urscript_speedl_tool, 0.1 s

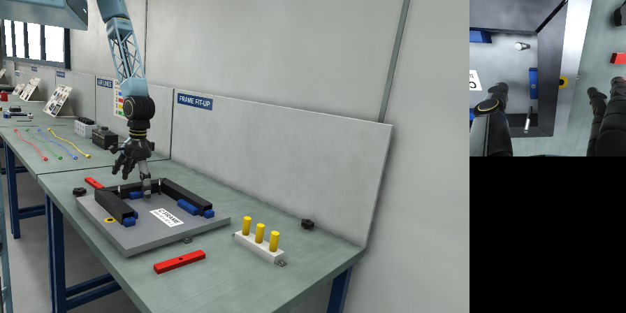R -326 404 1076, -3 100 4, -68 -5 73, 152, tips 0 -90 177, 30 118 163, 0 90 178, -30 119 162. Camera 481, 2 24 97, 99 -10 0

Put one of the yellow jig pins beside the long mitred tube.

speedl(in_tool([0.000, -0.003, -0.019, 0.00, 0.00, 0.00]), a=5)
rq_move(0)
set_thumb([0.000, 0.021, -0.002])
set_index([0.000, 0.000, 0.000])
set_middle([0.000, -0.014, -0.003])
set_ring([0.000, 0.013, -0.007])
